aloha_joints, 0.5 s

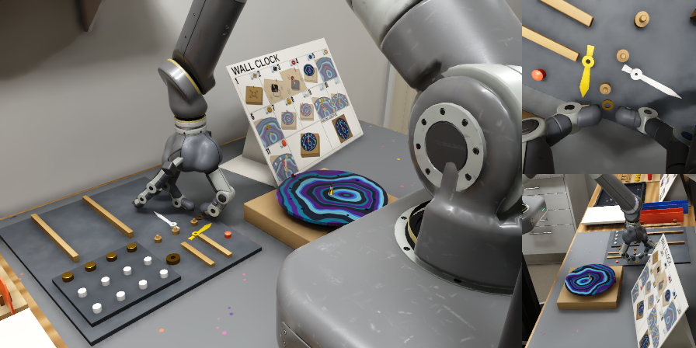R joints 11 51 10 94 -24 43 -34, 644 -40 26, 0 0 -100, 87 49 -1, 15, tips 0 -20 158, 30 122 159, 0 18 160, -30 122 159. Torso joints 797. Base. Camera -107 379 529, 71 -55 -44, -62 -79 -1
[0.197, 0.891, 0.176, 1.633, -0.427, 0.747, -0.597, 0.10, 0.000, -0.020, 0.158, 0.030, 0.122, 0.159, 0.000, 0.018, 0.160, -0.030, 0.122, 0.159, 0.797, 0.000, 0.000, 0.000]

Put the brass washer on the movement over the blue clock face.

[0.194, 0.918, 0.171, 1.625, -0.425, 0.723, -0.589, 0.10, 0.000, -0.020, 0.158, 0.030, 0.126, 0.156, 0.000, 0.018, 0.160, -0.030, 0.126, 0.156, 0.797, 0.000, 0.000, 0.000]
